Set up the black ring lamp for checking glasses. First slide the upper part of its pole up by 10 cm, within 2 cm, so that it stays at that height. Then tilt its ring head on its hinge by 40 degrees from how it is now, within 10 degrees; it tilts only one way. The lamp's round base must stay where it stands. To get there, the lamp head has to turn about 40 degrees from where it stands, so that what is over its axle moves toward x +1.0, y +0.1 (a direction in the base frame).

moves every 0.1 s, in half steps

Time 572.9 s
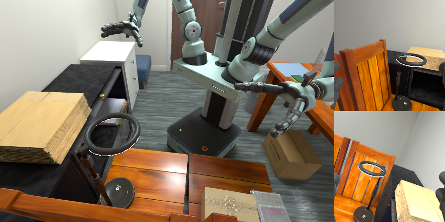C540 R444566470494507400405470503152t500408677i515590678m485590678e492489566 L569575351405508470469489594152t500592677i515409678m485409678e636492416

hold
R500504500 L500504500
R500512500e500512500 L500512500e500512500
R500526500e502526501 L500526500e500526503
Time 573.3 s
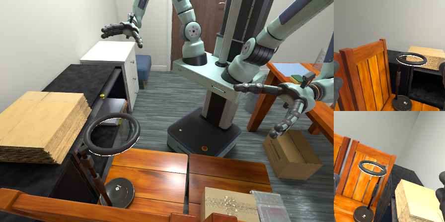C540 R444568470494507400405470503152t500408677i515590678m485590678e491490566 L569577351405508470469489594152t500592677i515409678m485409678e636493415

R500538500e502540501 L500538500e500540503
R500548500e497546498 L500546500e500546497
R500554500e492548497 L500554500e499550492
R500552500e494546498 L500552500e499548492
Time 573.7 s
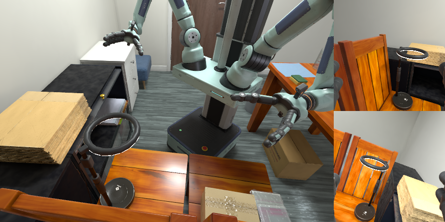C540 R444578470494507400405470503152t500408677i515590678m485590678e491499566 L569587351405508470469489594152t500592677i515409678m485409678e636503415

R500546500e497544500 L500546500e500544497
R500542500e500542500 L500542500e500542500
R500542500e500542500 L500542500e500542500
R500540500e502542501 L500540500e500540503
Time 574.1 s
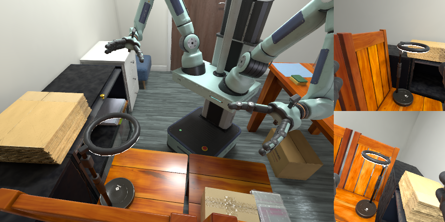C540 R444587470494507400405470503152t500408677i515590678m485590678e490508565 L569596351405508470469489594152t500592677i515409678m485409678e636512414

R500540500e502542501 L500540500e500540503
R500540500e503542500 L500540500e500542503
R500542500e503542500 L500542500e500542500
R500542500e502542501 L500542500e500542500
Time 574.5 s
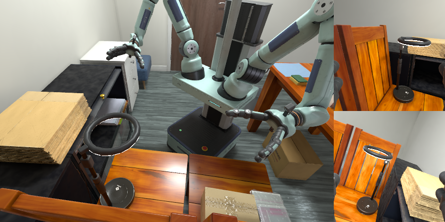C540 R444596470494507400405470503152t500408677i515590678m485590678e490517565 L569605351405508470469489594152t500592677i515409678m485409678e636521414

R500542500e500542500 L500542500e500542500
R500542500e502542501 L500542500e502542501
R500538500e506540502 L500538500e501540506
R500528500e512536504 L500528500e501534513
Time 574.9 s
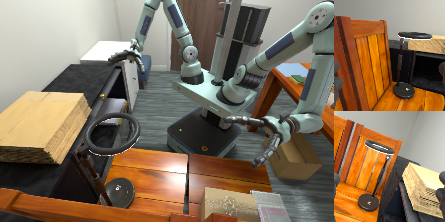C540 R444605470494507400405470503152t500408677i515590678m485590678e491526566 L569614351405508470469489594152t500592677i515409678m485409678e636530415

R500514500e510522503 L500514500e500520510
hold
hold
hold
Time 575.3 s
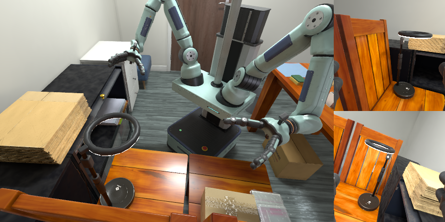C540 R444606470494507400405470503152t500408677i515590678m485590678e492529566 L569615351405508470469489594152t500592677i515409678m485409678e636532416

hold
hold
R500512483t500501500i500499500m500499500 L487508498t500498500i500502500m500502500
R499522464501500498500t500505500i500495500m500495500 L473514493500502500500t500495500i500505500m500505500
R496532445504502495500t500508500i500492500m500492500 L459522488t500492500i500508500m500508500
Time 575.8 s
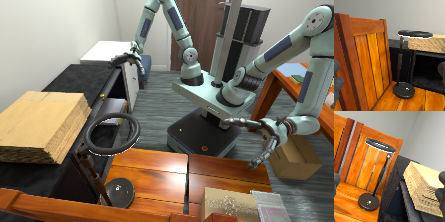C540 R444608467495507400404471503152t500410677i515588678m485588678e489530564 L566616351405508471470489595152t500590677i515412678m485412678e635533414

R496538435505502496500t500510500i500490500m500490500 L453524486497502500500t500490500i500510500m500510500
R498546422506504495500t500510500i500490500m500490500 L442528485496504502500t500490500i500510500m500510500
R496554410508504493500t500509500i500490500m500490500 L433530483498506503500t500491500i500510500m500510500
R496556405509504492500t500507499i500490499m500490499 L424534481499506502500t500493500i500510500m500510500
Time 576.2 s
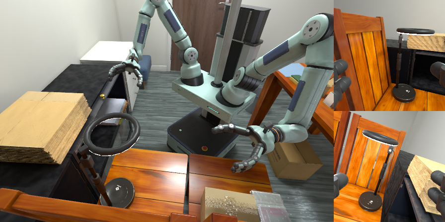C540 R443616453493511401404474504132t500422677i515576679m485576679e479535555 L556621348404506473472490596132t500578677i515424678m485424678e631538405

R496558405512506491500t500506499i500490499m500490499 L420534481496506502500t500494500i500511500m500511500
R496558405512506491500t500506500i500490500m500490500 L416532483496506502500t500494500i500511500m500511500
R496560405512506491500t500507500i500490500m500490500 L416530483496506502500t500494500i500511500m500511500
R493562405513506489500t500508500i500489500m500489500 L413528483496508502500t500493500i500511500m500511500
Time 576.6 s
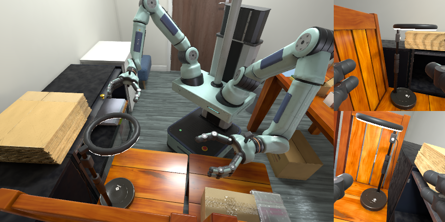C540 R442630430491519402402481505109t500431677i515562678m485562678e470542541 L537628343402504478478492597108t500569677i515438678m485438678e622546394

R494562406513506489500t500508500i500488500m500488500 L413528483496508502500t500492500i500511500m500511500
R496560405513506489500t500508500i500488500m500488500 L414526482496508502500t500491500i500511500m500511500
R494562406513506489500t500508500i500488500m500488500 L412524485495508504500t500491500i500511500m500511500
R493564408512506491500t500509500i500489500m500489500 L412522485495508504500t500491500i500512500m500512500
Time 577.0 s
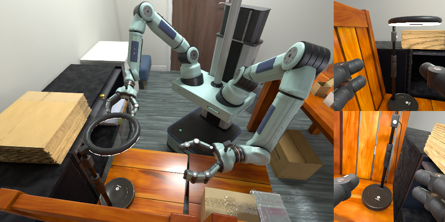C540 R441643410490529405401488507084t500441677i515548678m485548678e465550523 L518634340401501485485495599085t500559677i515451678m485451678e612556385

R495566409512508491500t500509500i500495500m500495500 L413522486496508502500t500491500i500510500m500510500
R494566411512508491500t500509500i500495500m500495500 L412516488496506502500t500492500i500505500m500505500
R494568411510506490500t500510500i500495500m500495500 L411516489496506502500t500491500i500504500m500504500
R491570414510506490500t500510500e495562426 L408514490496506502500t500490500
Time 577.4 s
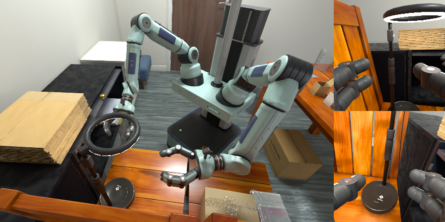C540 R440658391489536408401494510066t500452677i515541678m485541678e463561506 L499638337400498491491498600066t500549677i515460678m485460678e600565380

R493572415510506493500t500503500e495568429 L408514490496506502500t500498499i500503499m500503499
R493574418509504494500t500510498i500490498m500490498e499572430 L410510491499506502500t500490498i500509498m500509498
R492578420506504495500t500502500i500499500m500499500e502578430 L410508491499504502500t500497500i500500499m500500499
R491580424505504496500t500504500i500498500m500498500 L413508493t500495500i500501500m500501500
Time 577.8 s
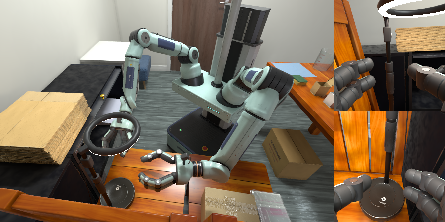C540 R438674374489543410401499512050t500461676i515534677m485534677e462576491 L480640335400496496496499600051t500539676i515466677m485466677e588574378

R493582428t500499501i500504501m500504501 L416506496t500500501i500496501m500496501
R492580440 L426504495
R492572450500502500500 L436502495498500499500
R494560464 L448500496
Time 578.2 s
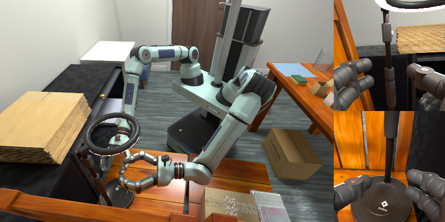C540 R437691361488544411401500513054t500460677i515537678m485537678e463595480 L464641334400496497497500600054t500539677i515463678m485463678e578580379

R496546475i500501500m500501500e500558483 L458498499
R495526486e496536495 L476498499
Re497516498
hold
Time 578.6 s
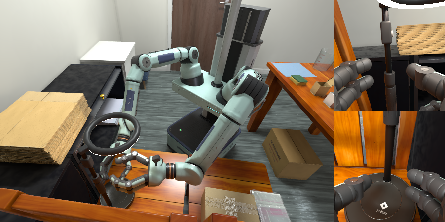C540 R437697357488544411401500513055t500460677i515538678m485538678e463603478 L458641334400497496496500600054t500539677i515463678m485463678e574582379

hold
R499500502
hold
R500500500t500502500i500498500m500498500 L500500500t500498500i500502500m500502500
R498502489t500505500i500495500m500495500 L488500499t500494500i500505500m500505500
R499506474t500505500 L476500499
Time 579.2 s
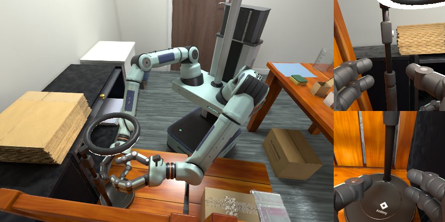C540 R437697356488544411401500514051t500462677i515536678m485536678e464603478 L457641334400497496496500600050t500537677i515464678m485464678e574582379

R497510460t500505500i500495500m500495500 L461500499t500494500i500505500m500505500
R496510452t500505500i500495500m500495500 L454500498t500494500i500505500m500505500
R494512444t500505500i500495500m500495500 L445500497t500494500i500505500m500505500
R494512441t500505500i500495500m500495500 L442500497t500494500i500505500m500505500
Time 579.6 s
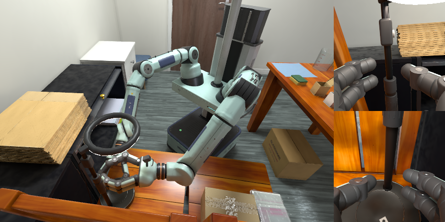C540 R436699346488544411401500513038t500469677i515530678m485530678e466613474 L448641333400497497497500600037t500530677i515471678m485471678e568586381

R492512450t500505500i500495500m500495500 L448500499500498500500t500494500i500505500m500505500
R491508461t500505500i500495500m500495500e518558486 L461500499t500494500i500505500m500505500
R494506468t500505500i500495500m500495500e529542477 L468498499t500494500i500505500m500505500
R496504472t500505500i500495500m500495500e535532473 L474500498t500494500i500505500m500505500
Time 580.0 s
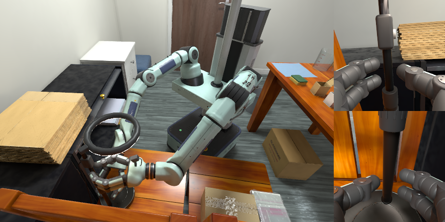C540 R434702337488544411401500513027t500475677i515524678m485524678e470625471 L438641333400497496496500600023t500522677i515476678m485476678e562591382

R498504479t500505500i500495500m500495500e529526477 L481500499t500494500i500505500m500505500
R498500489t500505500i500495500m500495500e516514489 Lt500494500i500505500m500505500
Rt500502500i500495500m500495500 Lt500494500i500505500m500505500
Rt500499500i500495500m500495500 Lt500499499i500505500m500505500
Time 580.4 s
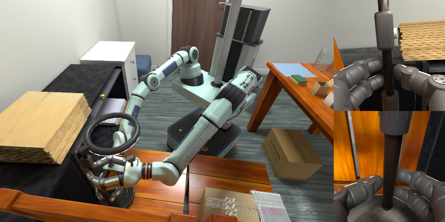C540 R434702335488544411401500513016t500479677i515518678m485518678e474628468 L436641333400497496496500600012t500516677i515482678m485482678e561593383

Ri500495500m500499500 L500498500t500495498i500502499m500502499
R500500500t500502500i500499500m500499500 Lt500486493i500509496m500509496
Rt500511496i500495497m500494497 Lt500476489i500516493m500515493
Rt500521491i500488494m500486494 Lt500474487i500519492m500519492
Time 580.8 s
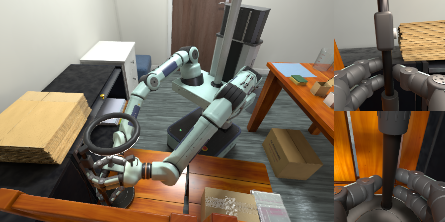C540 R434702335488544411401500514015t500479677i515516678m485517678e474629468 L436641333400497496496500600009t500514676i515483678m485483677e561593383

Rt500527487i500481491m500480491
Rt500525488m500481492 Li500519492
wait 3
L504490498
L502482497
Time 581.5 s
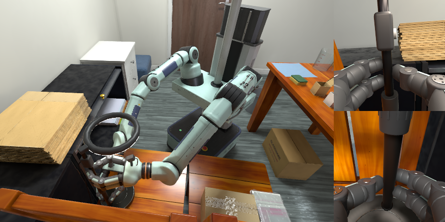C540 R434702335488544411401500514012t500481676i515515677m485516677e474628468 L436641333400497496496500600008t500514676i515483677m485483677e561592383

L501470498
L501456498
L501446498
L501440498
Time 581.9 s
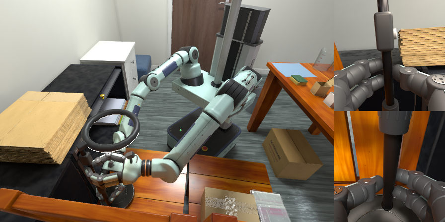C540 R434702334488544411401500514012t500481676i515515677m485516677e474628468 L436635333400497496496500600008t500514676i515483677m485483677e562588384

L503438500
L503438500
L501440498
L500442500
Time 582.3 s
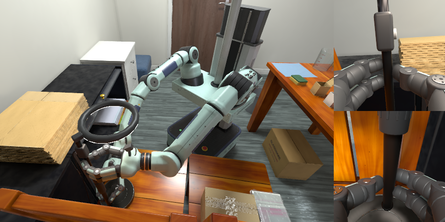C540 R434702334488544411401500514012t500481676i515515677m485516677e474628468 L436625333400497496496500600008t500514676i515483677m485483677e563581386

L500450500
L501460498
L501470498
L503474500
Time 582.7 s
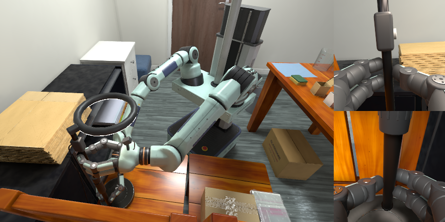C540 R434702335488544411401500514012t500481676i515515677m485516677e474628468 L436617333400497496496500600008t500514676i515483677m485483677e564577387

hold
hold
hold
hold
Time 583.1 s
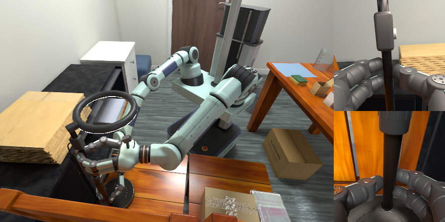C540 R434702335488544411401500514012t500481676i515515677m485516677e474628468 L436615333400497496496500600008t500514676i515483677m485483677e565576387

hold
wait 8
R500500500t500518492i500486494m500485494 L500500500t500482491i500514494m500514494
Rt500506498i500495499m500495499 L500502500t500494497i500505498m500505498
R500502500t500499500i500501500m500501500 Lt500501500i500499500m500499500
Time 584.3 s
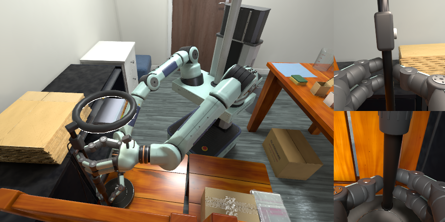C540 R434702335488544411401500513012t500481676i515516678m485516678e474629468 L435615333400496496496500600009t500515676i515483677m485483677e565576387

hold
Li500499500m500499500
Rt500500499i500500499m500501500 Lt500500499i500499500m500499500
Rt500498500i500503500m500503500 Lt500502499i500497500m500497500
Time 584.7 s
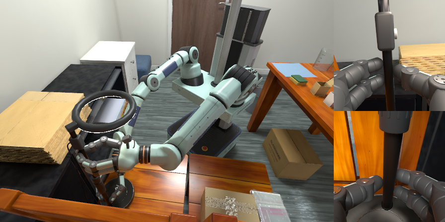C540 R434702335488544411401500514017t500479676i515517677m485518678e474629468 L436615333400496496496500600013t500517676i515481678m485481678e565576387

Rt500493500i500509500m500508500 L504502501t500509499i500493500m500493500
Rt500487500i500513500m500511500 L519502501507500500500t500514500i500490500m500490500
Rt500488500i500513500m500512500 L535500503514500501500t500514500i500488500m500488500
Rt500493500 L549500504519502501500t500511500i500488500m500488500
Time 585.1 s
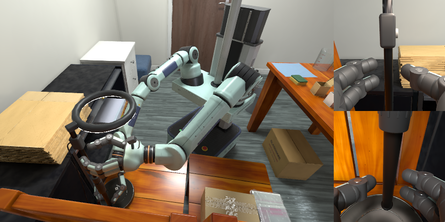C540 R434702335488544411401500514041t500466676i515531678m485530678e474629468 L441615333400496495495494600039t500531676i515470678m485470678e567574387

R499498502 L557498507524502501500t500510500i500488500m500488500
R500498510 L563498512529502501500i500492500m500492500
R501494518 L567494514532502501500i500497500m500497500e542460504
R504492525 L565492516534502501500
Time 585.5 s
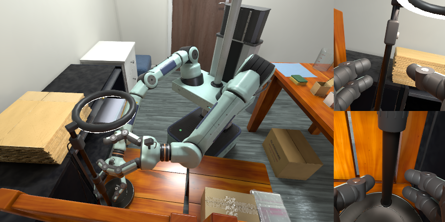C540 R434702336487544411401500514045t500465676i515533678m485533678e471627470 L453615335400496495496475597055t500539676i515461678m485461678e576566387

R509490529500498500500e471460523 L561490518536500502500i500501500
R508482533 L557490520536500502500
R506474536 L556488521538500503500
R504466538 L554486525536500502500
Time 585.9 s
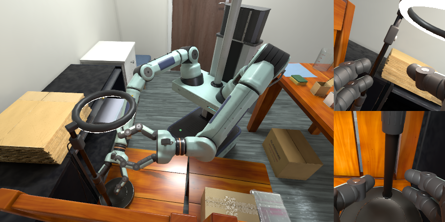C540 R435699343488544411401500513045t500465676i515533678m485533678e466617474 L465613339400497494496451587055t500539676i515462678m485461678e585558389

R504456535503500500500 L551482525536500502500
R506448529506500499500 L548480526537500497500
R502440524506500499500 L545480526536498492500
R501436518506498499500 L541476528534498488500
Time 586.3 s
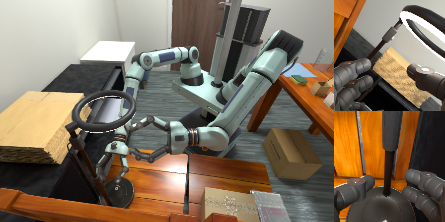C540 R436688350488546412401500514045t500465676i515533678m485533678e465601477 L476609345400500492494429570055t500539676i515462678m485461678e594549394

R501432513507498498500 L539476528534496488500
R500432507507498498500e487454531 L537474527533496485500
R502432501507498500500e483466533 L533472529533496485500
R500432500507500500500 L530468530532494484500
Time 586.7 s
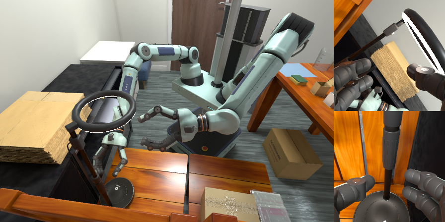C540 R436672351489550414401499512045t500465676i515533678m485533678e463590483 L484603351401514490483414548055t500539676i515462678m485461678e603539403

R501432498507500498500 L527470530533492482500
R501432496507498498500 L526466532533492482500
R496434495508498499500 L521464533530490483500
R496440495 L515462531527490483500
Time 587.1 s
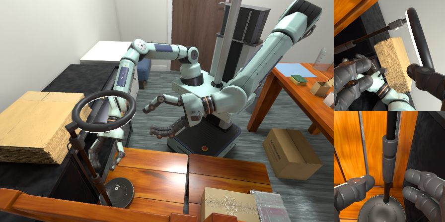C540 R436658350490555417401500512045t500465676i515533678m485533678e458589490 L489597358405529488469409526055t500539676i515462678m485461678e611530414

R502448494503500500500 L511462528525492486500
R499458494503500500500 L508464523522492487500
R500462493503500500500 L500468520519490487500e510482534
R498466496503500500500 L494466518518490489500e501484533
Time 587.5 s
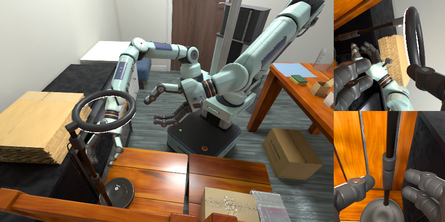C540 R436650349490557418401500512045t500465676i515533678m485533678e457588491 L490590363409539487460409510055t500539676i515462678m485462678e616526423

R499468494503500500500 L489464519518492489500e497488528
R498470493503500500500 L487466515518492489500e493492522
R500472493 L480464510518490489500e484492518
R499472494 L474466505516490489500e477494515
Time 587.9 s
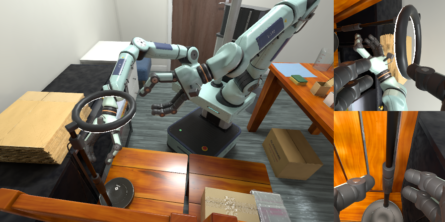C540 R435643348490558419401500512045t500465676i515533678m485533678e458587490 L487582365413548487452412495055t500539676i515462678m485462678e614524428

R501472496 L468468503508494489500e467496511
R501476496503500500500 L470474500504496491500
L483484500
R500496500500500500500
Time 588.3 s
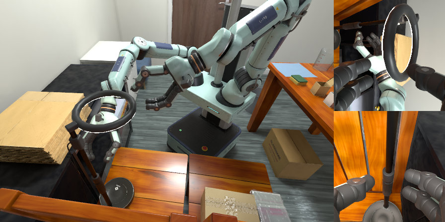C540 R436640347491559420401500512045t500465676i515533678m485533678e459586490 L482578366416553486448415492055t500539676i515462678m485462678e609523429

R500500500 L500500500500500500500
L500500500
hold
R501500498
R499498492t500504500i500496500m500496500 L492504501t500496500i500504500m500504500
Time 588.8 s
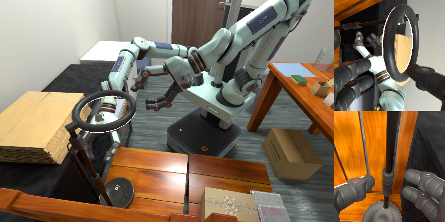C540 R435640347490559420401500512045t500465676i515533678m485533678e459586490 L483578365416553486448415492055t500539676i515462678m485462678e609523429

R497498480 L479510502t500493500i500508500m500507500
R495498469t500504500i500496500m500496500 L466516500500498500500t500490500i500510500m500510500
R496500465t500504500i500496500m500496500 L458520499500496500500t500489500i500511500m500511500
R494498464t500504500i500496500m500496500 L457524501500496500500t500489500i500511500m500511500
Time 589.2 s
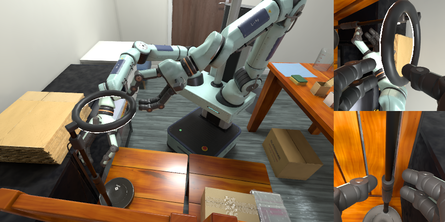C540 R435639343491559420401500512037t500469676i515529678m485529678e461591484 L477581365416553486448415491039t500531676i515470678m485469678e603524428

R494498464t500504500i500496500m500496500 L460522498500496500500t500489500i500511500m500511500
R497498468t500504500i500496500m500496500 L469518495t500489500i500511500m500511500
R498500476t500504501i500496501m500496501 L476514495t500498500i500502500m500502500
R498500489t500504501i500496501m500496501 L487508498t500489496i500509497m500509497
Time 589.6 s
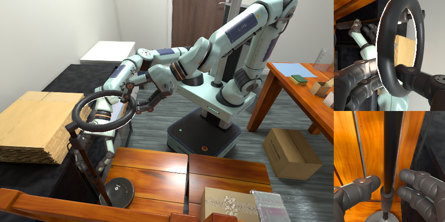C540 R434639336491559420401500511027t500474676i515525678m485524678e467597476 L470585365417553484448415490013t500518676i515483678m485482678e596526427

Rt500504500i500496500m500495500 Lt500479491i500516494m500516494
R500498500t500505500i500494500m500494500 Lt500476488i500519492m500519492
Rt500505500i500494500m500494500 Lt500483492i500513495m500513495
Rt500501500i500495500m500494500 L502500501t500489495m500511496
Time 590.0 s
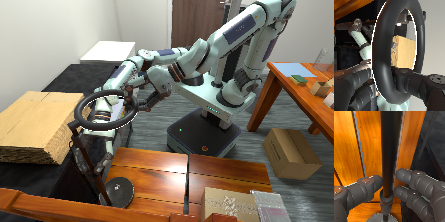C540 R434639335491559420401500512015t500480677i515518678m485517678e467598476 L468586364417553484448415490000t500504671i515494673m485492674e595526427

Rt500498500i500494500m500494500 Lt500493497i500506498m500507498
Ri500494500m500497500 Lt500494498i500505499m500506498
Ri500494500m500500499 Lt500496499i500504500m500504499
Ri500494499 Lt500498500i500502500m500503500
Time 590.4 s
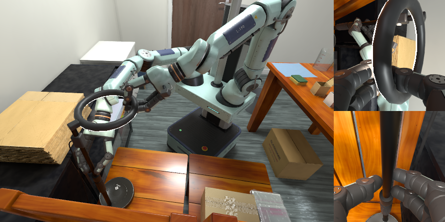C540 R434639335490559420401500512012t500478677i515512678m485514679e467598476 L468586364417553484448415490000t500505672i515494675m485493675e595526427

Rt500504499i500498499m500496499 Lt500500501i500501501m500501501
Rt500514495i500492496m500488496 Lt500501502i500499501m500500501
Rt500523490i500486493m500482493 Lt500502501i500499501m500499500
Rt500525488i500483491m500479491 Lt500502501i500499501
